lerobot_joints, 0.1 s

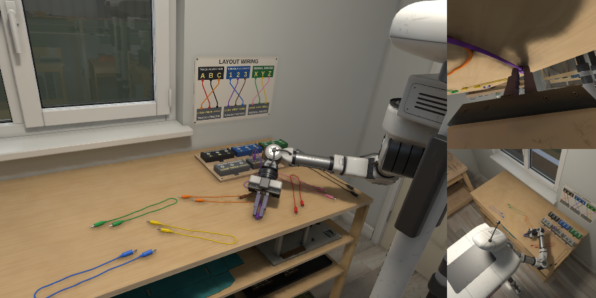R joints 61 59 -100 107 -72 85 -85, 564 130 15, -51 57 -64, -74 -67 0, 11. Torso joints 683. Base. Camera -75 671 616, 78 -47 -41, -49 -87 7
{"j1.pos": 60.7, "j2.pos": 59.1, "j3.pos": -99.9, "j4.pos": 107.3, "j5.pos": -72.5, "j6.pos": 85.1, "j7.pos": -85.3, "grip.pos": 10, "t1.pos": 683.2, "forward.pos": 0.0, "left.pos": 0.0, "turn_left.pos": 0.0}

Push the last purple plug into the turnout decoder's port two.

{"j1.pos": 60.5, "j2.pos": 59.7, "j3.pos": -99.2, "j4.pos": 107.7, "j5.pos": -72.0, "j6.pos": 85.3, "j7.pos": -84.6, "grip.pos": 0, "t1.pos": 683.3, "forward.pos": 0.0, "left.pos": 0.0, "turn_left.pos": 0.0}
